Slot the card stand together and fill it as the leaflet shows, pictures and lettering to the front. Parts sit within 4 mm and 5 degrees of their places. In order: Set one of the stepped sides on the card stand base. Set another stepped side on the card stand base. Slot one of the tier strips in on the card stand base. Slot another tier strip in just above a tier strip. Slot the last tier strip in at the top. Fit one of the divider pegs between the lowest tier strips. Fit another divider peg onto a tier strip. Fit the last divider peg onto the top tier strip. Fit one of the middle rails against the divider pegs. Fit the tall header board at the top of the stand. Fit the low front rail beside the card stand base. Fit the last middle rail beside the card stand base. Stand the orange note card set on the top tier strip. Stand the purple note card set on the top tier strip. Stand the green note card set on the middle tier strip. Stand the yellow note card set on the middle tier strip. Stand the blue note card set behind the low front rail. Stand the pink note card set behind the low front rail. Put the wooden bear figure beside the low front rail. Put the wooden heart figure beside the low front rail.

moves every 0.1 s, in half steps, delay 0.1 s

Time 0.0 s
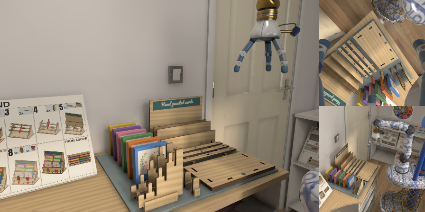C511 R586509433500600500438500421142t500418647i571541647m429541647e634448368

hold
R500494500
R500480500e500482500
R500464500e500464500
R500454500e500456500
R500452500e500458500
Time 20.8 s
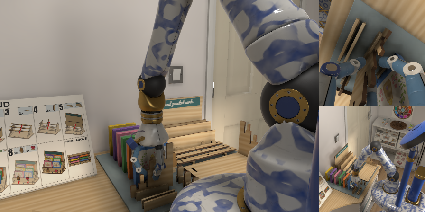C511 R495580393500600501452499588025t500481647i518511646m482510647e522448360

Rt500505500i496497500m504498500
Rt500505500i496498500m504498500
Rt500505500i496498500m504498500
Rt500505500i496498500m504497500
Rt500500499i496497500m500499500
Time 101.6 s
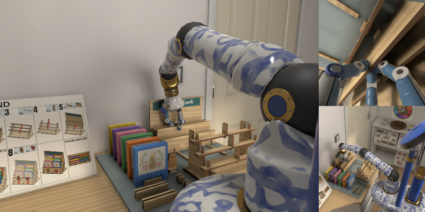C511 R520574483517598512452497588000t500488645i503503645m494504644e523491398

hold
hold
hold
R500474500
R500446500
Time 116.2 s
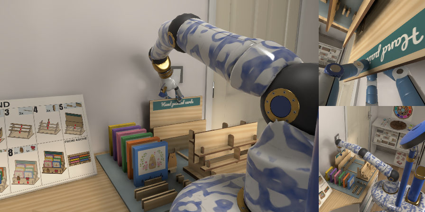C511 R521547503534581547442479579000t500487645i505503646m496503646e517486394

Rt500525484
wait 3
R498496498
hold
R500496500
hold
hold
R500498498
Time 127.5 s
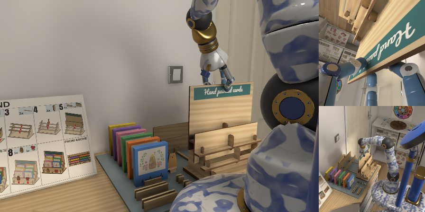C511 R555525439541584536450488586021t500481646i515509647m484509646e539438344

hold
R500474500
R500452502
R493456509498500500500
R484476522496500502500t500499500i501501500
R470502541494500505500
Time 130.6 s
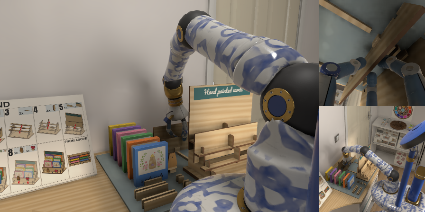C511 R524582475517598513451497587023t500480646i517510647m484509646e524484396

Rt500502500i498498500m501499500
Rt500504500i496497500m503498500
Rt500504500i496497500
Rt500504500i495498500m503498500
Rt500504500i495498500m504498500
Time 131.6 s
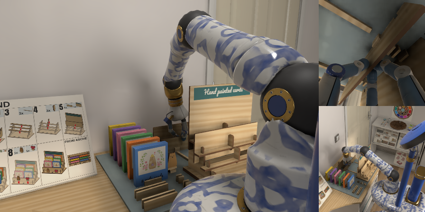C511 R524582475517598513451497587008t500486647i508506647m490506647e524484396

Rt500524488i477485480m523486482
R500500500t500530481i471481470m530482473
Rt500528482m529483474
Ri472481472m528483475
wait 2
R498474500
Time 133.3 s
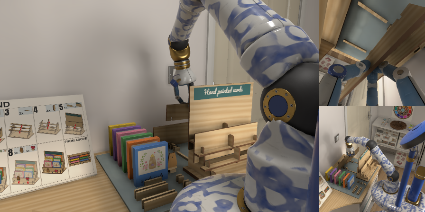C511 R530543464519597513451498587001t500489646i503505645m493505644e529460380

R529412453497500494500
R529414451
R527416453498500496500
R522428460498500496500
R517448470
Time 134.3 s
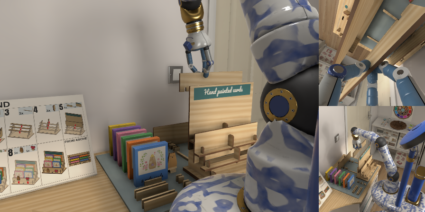C511 R540514448523597511451502587001t500489646i503505645m493505644e536444361

R517454468
R525440453500498498500
R531442447498498496500
R530464445
R528488445496500498500
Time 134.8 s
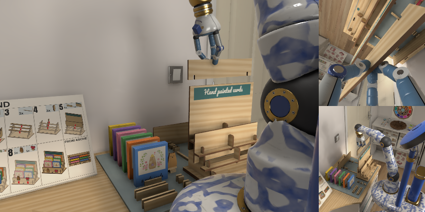C511 R546502437525596511450503586001t500489646i503505645m493505644e540440351

R525516447
R521540454
R520566456
R518584458498500500500
R516592462
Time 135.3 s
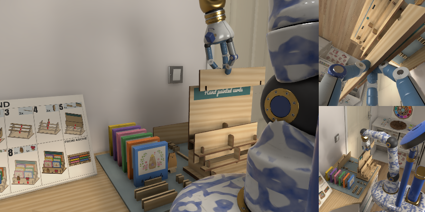C511 R552510425525596510449504586001t500489646i503505645m493505644e546436340

R515594466
R513598469500500502500
R511598471
R509598473
R509598475500500502500
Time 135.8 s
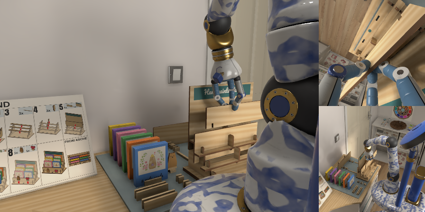C511 R557540415524597509449504586001t500489646i503505645m493505644e546436340

R506596481
R503594488502500502500
R500578496
R498558500502498502500e476520543
R498532500
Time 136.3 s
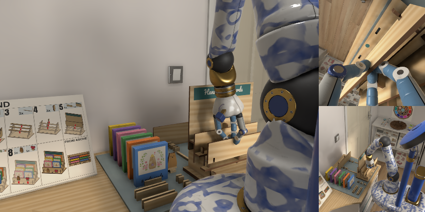C511 R558563412523597510449504586001t500489646i503505645m493505644e541440354

hold
hold
hold
R500500500
R500500502
R498502504
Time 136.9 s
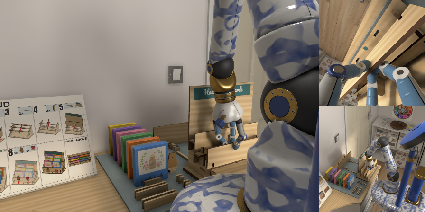C511 R557568412522597511449503586001t500489646i503505645m493505644e539442357

R498504504
R498506504
R498508502
R500508500
R500508500
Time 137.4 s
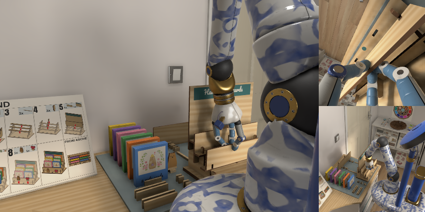C511 R557569413523597511449503586001t500489646i503505645m493505644e538443359

R500510502
R498510502
R498510502
R500510500
R500510500
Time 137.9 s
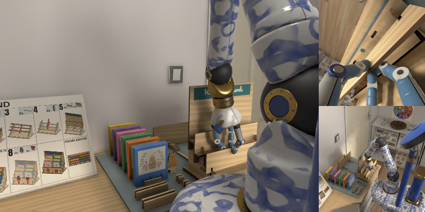C511 R556572414523597511449503586001t500489646i503505645m493505644e537444361

R500508500
R500508500
R500508500
R500508500
R500510500
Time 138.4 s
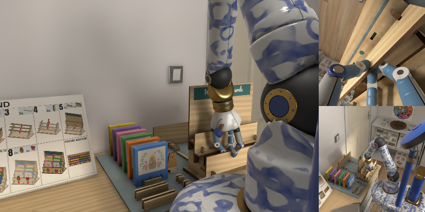C511 R557575414523597510449503586001t500489646i503505645m493505644e536446364

R500510500
R500510500
R500510500
R500510500
R500508500
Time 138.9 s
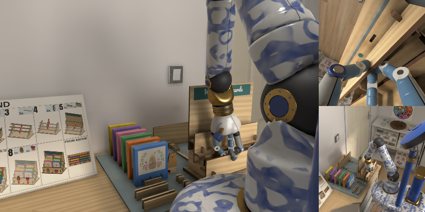C511 R557578414523597510449503586001t500489646i503505645m493505644e535447366

R500506500
R500500500
hold
hold
hold
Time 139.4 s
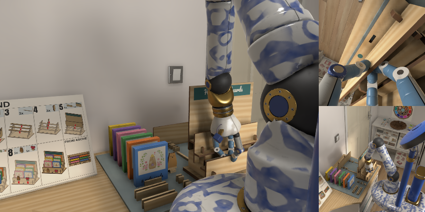C511 R557578414523597511449503586001t500489646i503505645m493505644e535448367

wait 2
Rt500516491i483488486m517490488
Rt500502499i498499499m502499499
Rt500499500i501500500m499500500
Rt500499500i501500500m499500500
Rt500499499i501500499m499500499
Rt500498499i502501499m499501499
Rt500497499i503501499m498501499
Rt500497500i503501500
Rt500499500m499500500
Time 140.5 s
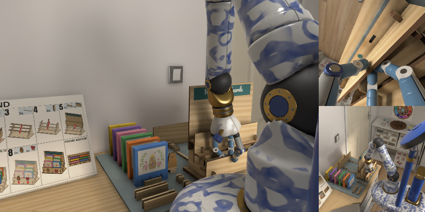C511 R557579414523597511449503586009t500485646i507507645m490507644e535448367

Rt500501500i501500500
hold
hold
R500470498
R500440498
R500420500i503501501m499500501
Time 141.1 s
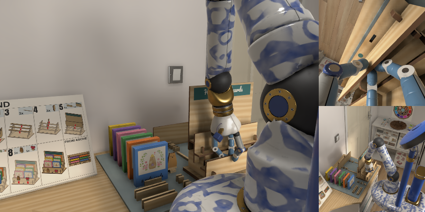C511 R556576414523597511449503586011t500485646i508508645m489507644e536446364

R499406508500500500500t500497501i507502501m496502502
R495400513502498500500t500496501i507502501m495502502
R491398515
R490396519i503501501m497501501
R490396521500500500500
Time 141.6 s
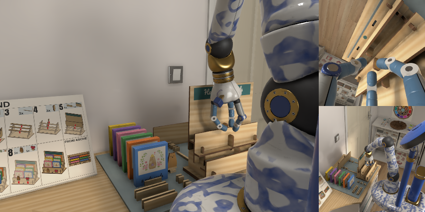C511 R555550415522597513447501585020t500481647i515509646m485509646e544437346

R490398523502500500500m499501500
R489400525502500500500
R485408532
R480416540502500500500
R475438547
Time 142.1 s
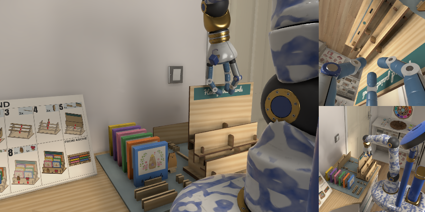C511 R552523422522597514447499585022t500481647i516510647m484510646e547435337

R472464555502500500500
R465490568502500498500
R460512577504500498500
R458536579506502497500
R460554579
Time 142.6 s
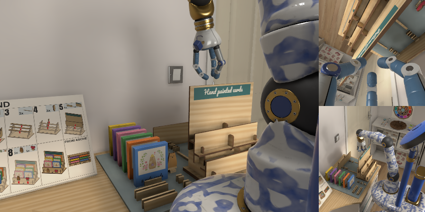C511 R545514436523596515447499585023t500481647i516510647m483510646e541439350

R461562574506500499500
R461568572506500499500
R463570570506500499500
R465574570506500499500
R465574568506500499500
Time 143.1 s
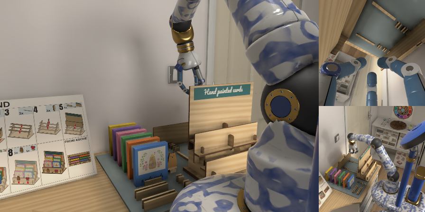C511 R533531459524595518449497586023t500481647i516510647m483510646e530451370

R465574568508500499500
R465574568508500499500
R465574568506500499500
R465574568506500499500
R465572566506500499500
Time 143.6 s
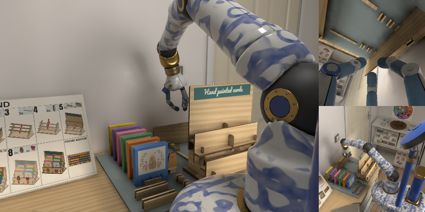C511 R523551477526594522449494586023t500481647i516510647m483510646e522471387

R470562557506500499500
R480548542
R490526523504500500500
hold
R498500500
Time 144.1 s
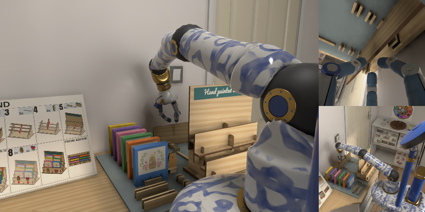C511 R516565490527593524450492586023t500481647i516510647m483510646e520493398

hold
R500502502
R500516502
R500532500
R500536500
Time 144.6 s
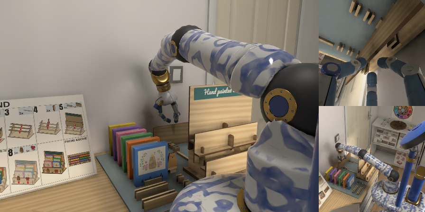C511 R516567490527593525450492586023t500481647i516510647m483510646e519493398

R500530500
R500518500
R500506500
hold
Rt500503500i498498500m502499500
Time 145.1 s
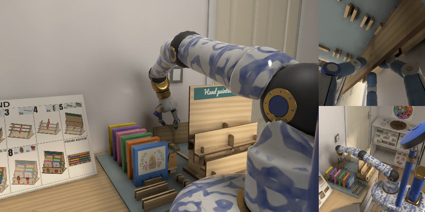C511 R516574491527593525450492586023t500481647i516510647m483510646e519496399

Rt500505500i496497500m504498500
Rt500505500i496497500
Rt500505500i495497500m504498500
Rt500505500i495497500m504498500
Rt500503500i495497500m504498500
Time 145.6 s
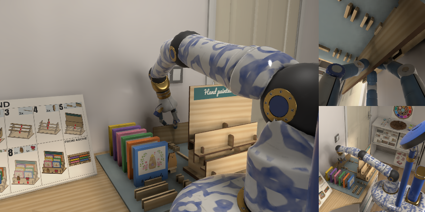C511 R516573491527593525450492586012t500487647i512507647m488508646e519496399

Rt500500499i494496499m504497500
Rt500499499i494496499m504497500
Ri494496499m505496500
Rt500508497i492495495m506496496
Rt500519491i481488485m518489486
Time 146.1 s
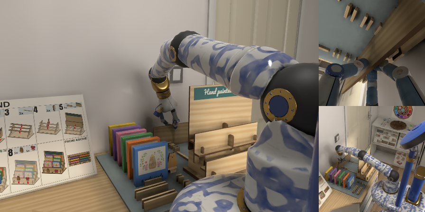C511 R516573491527593525450492586005t500485647i506505648m492505648e519496399

Rt500527483i471482472m528483473
Rt500528481i470481469m530482471
Ri470481470
Rt500527482
Rm529482473
hold
R500494500
R500474500
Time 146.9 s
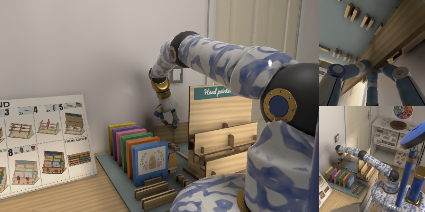C511 R516574491527593525450492586000t500489646i504504646m494504645e519496399

R500450500
R500434498
R502428496
R510424481500500498500
R521418466
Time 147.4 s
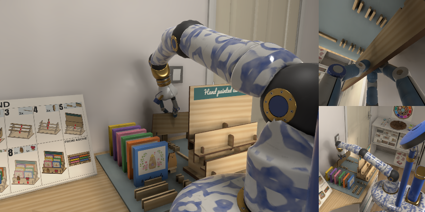C511 R516558490527593525450491586000t500489646i504504646m494504645e520490397

R527414453498500496500
R532414444497500494500
R534416440497500494500
R534418440495500494500
R534420440495500494500
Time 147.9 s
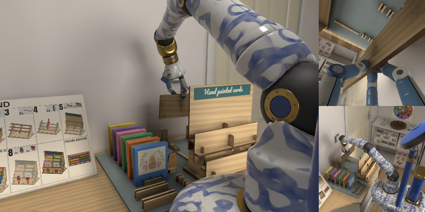C511 R523538477530592525449493586000t500489646i504504646m494504645e522466384

R534420438495500494500
R536420438495500494500
R536420438497502494500
R536420438497502494500
R534422440495500494500
